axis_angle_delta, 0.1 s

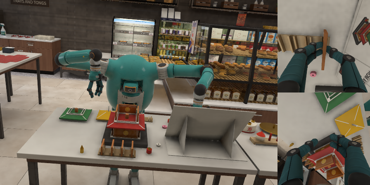R 473 -232 213, 0 0 -100, -85 53 0, 31, tips 0 -24 145, 12 23 146, -12 24 146. L 500 392 55, 0 0 -100, 100 -4 0, 4, tips 0 12 145, 12 -9 147, -12 -9 146. Base. Camera 1758 -86 678, -94 8 -32, 6 99 8

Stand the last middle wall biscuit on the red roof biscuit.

right position: 0.0 0.0 0.0; gripper: 3.1; thumb: 0.0 -0.1 0.0; index: 0.0 0.0 0.0; middle: 0.0 0.0 0.0
left position: 0.0 0.0 0.4; rotation: 0.08 -0.43 -0.90 0.2; gripper: 0.0; thumb: 0.0 -1.2 -0.5; index: 0.0 0.9 -0.4; middle: 0.0 0.8 -0.4
